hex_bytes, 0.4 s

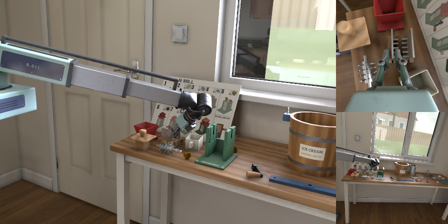R 33 475 1382, -52 71 48, 68 0 73, 14. Base. Camera 540, 1 26 96, 100 -3 0

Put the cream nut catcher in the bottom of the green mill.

7E88046587E97B8732DAA800800800
